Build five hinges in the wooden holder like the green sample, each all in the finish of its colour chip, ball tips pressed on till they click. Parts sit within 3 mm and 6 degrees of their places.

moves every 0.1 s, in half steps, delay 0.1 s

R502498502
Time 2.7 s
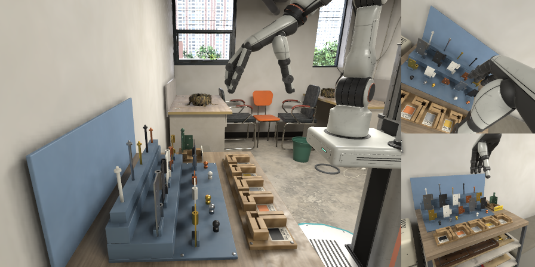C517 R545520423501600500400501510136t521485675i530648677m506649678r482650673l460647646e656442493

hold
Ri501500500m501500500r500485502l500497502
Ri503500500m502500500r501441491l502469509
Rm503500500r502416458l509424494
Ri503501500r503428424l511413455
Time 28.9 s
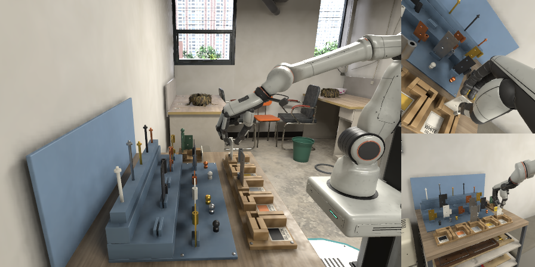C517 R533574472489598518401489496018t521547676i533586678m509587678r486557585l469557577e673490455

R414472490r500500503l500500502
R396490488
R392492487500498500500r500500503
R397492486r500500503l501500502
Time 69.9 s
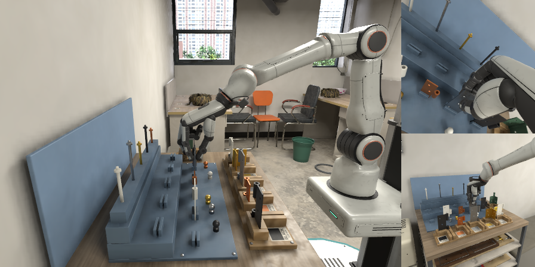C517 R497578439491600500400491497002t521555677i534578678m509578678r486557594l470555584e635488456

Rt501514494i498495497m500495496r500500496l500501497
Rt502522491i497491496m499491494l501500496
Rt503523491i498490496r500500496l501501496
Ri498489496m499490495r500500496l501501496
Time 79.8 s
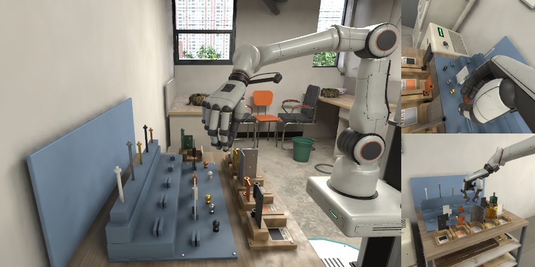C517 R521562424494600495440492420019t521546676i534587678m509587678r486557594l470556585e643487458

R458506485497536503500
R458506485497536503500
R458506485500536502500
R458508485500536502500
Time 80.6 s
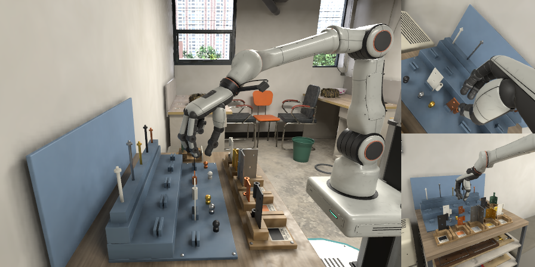C517 R502567417492600497406492466019t521546676i534587678m509587678r486557594l470556585e636488455

R485540493502536502500
R491544496500532502500
R497556497500520502500
R500570498502510502500
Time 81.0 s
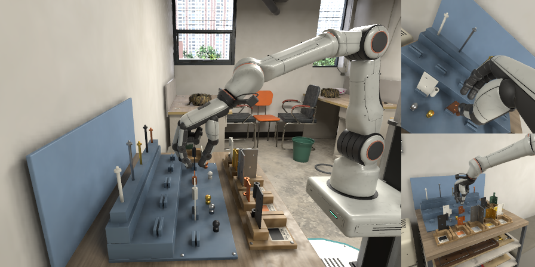C517 R498575416492600499401492492019t521546676i534587678m509587678r486557594l470556585e632489453

R502566500
R502548500
R504524501
hold
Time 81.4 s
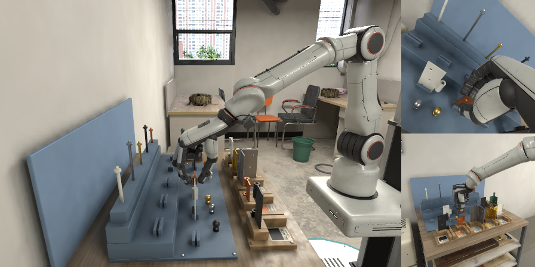C517 R497588415491600500400491497019t521546676i534587678m509587678r486557594l470556585e628490451

hold
R502498502
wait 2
Rt500504500i500496500m500495500
hold
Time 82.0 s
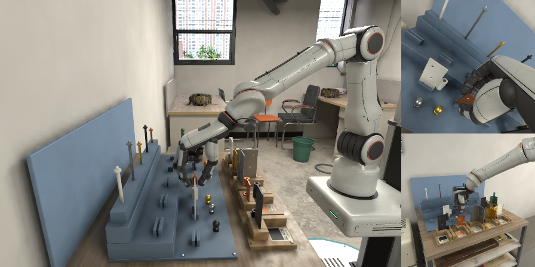C517 R498589415491600500400491497019t521546676i534587678m509587678r486557594l470556585e628490451

Rt500504500i500495500m500495500
Rt500504500i500495500m500495500
R502498502t500504500i500495500m500495500
Rt500504500i500495500m500495500
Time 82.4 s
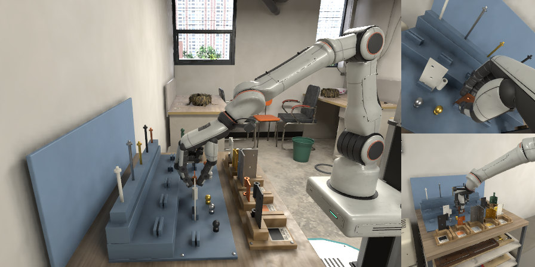C517 R498589415491600500400491497009t522551676i534581678m509581678r486557594l470556585e628490451

Rt500504500i500495500m500495500
Rt500504500i500495500m500496500
Rt500503499i499498499m500498499
Rt501512496i498495498m499495497r500501497l500500497
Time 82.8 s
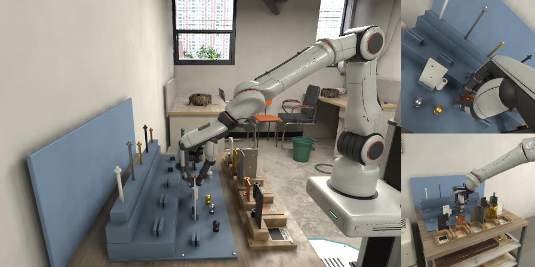C517 R497589416491600500400491497000t522554677i534576678m509576679r486557594l470556585e628490451

Rt502521492i498492496m499491495r500500496l501500496
Rt502523491i498490496m499490494r500500496
R502492502i498489495m499489494r500500496l501501496
R502486502t502522492i497489496r500500496
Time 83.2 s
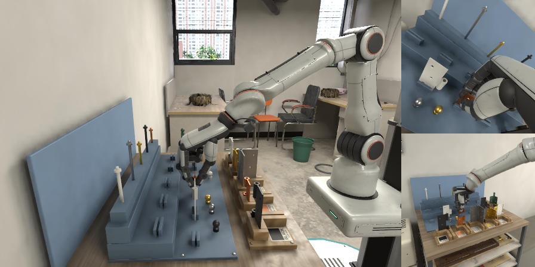C517 R498589416491600500400491497000t522556676i534575678m509575678r486557590l470556581e628490451

R502470500500496500500r500501496l501501497
R502456500500490500500r500501496l500501497
R505446503500480500500
R509448504500472498500r500501496l500501497
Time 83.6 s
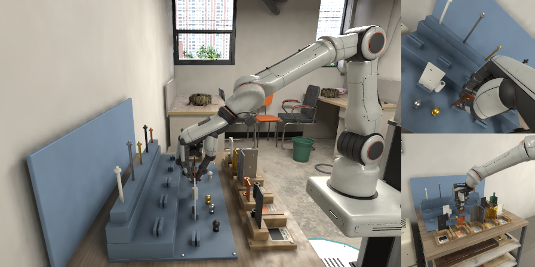C517 R498584415491600500401491493000t521557676i533575678m508575677r486558585l470557577e630489452

R514448501498468500500
R521446498498466500500r499501497l500501497
R529450496498464500500
R536454495498464500500r499502498l500501498
